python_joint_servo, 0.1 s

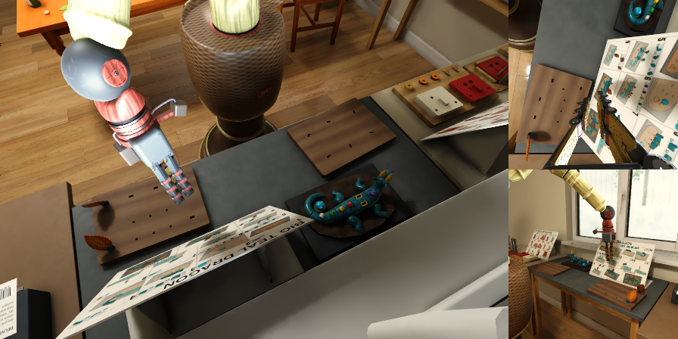R joints 49 18 31 83 19 42 19, 499 -440 186, 25 4 -97, 96 15 25, 15. Torso joints 195. Camera 806 -441 694, -43 27 -86, 56 83 -2
arm.servo_j([0.847, 0.311, 0.548, 1.444, 0.329, 0.727, 0.328])
arm.gripper.move(0.015)
torso.move(0.195)

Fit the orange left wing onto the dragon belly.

arm.servo_j([0.943, 0.363, 0.538, 1.389, 0.368, 0.707, 0.361])
